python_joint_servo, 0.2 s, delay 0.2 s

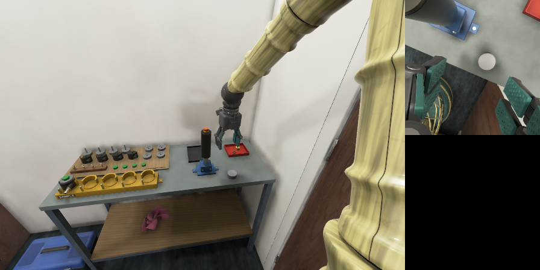R joints 161 15 -9 113 -15 -46 5, 641 -396 216, 1 0 -100, -15 -99 0, 74. Torso joints 505. Head -25 31. Camera 132 -38 618, 78 -36 -51, -42 -91 0
arm.servo_j([2.806, 0.262, -0.166, 1.970, -0.261, -0.802, 0.081])
arm.gripper.move(0.074)
torso.move(0.505)
head.move(-0.429, 0.533)

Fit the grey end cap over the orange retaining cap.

arm.servo_j([2.684, 0.302, -0.204, 2.002, -0.293, -0.636, 0.063])
